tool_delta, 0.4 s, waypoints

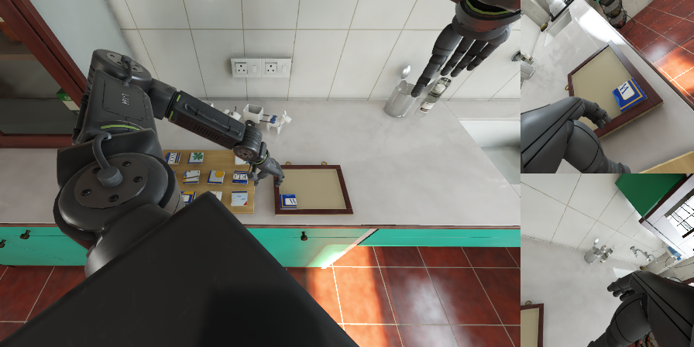R 279 191 324, 0 100 0, 72 0 69, 81, tips 13 -10 103, 18 89 104, 3 90 105, -11 90 102, -24 88 86. L 21 594 374, -23 97 -5, -95 -24 -19, 59, tips 13 -3 105, 20 -76 105, 5 -75 105, -8 -34 55, -18 -33 50. Base. Head 46 55. Camera 658, 0 82 57, 100 0 0

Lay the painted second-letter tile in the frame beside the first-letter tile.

R500500500500500500500 L478524507502486561499t500499500i500500500m500500500r500500500l501500500 B500500500
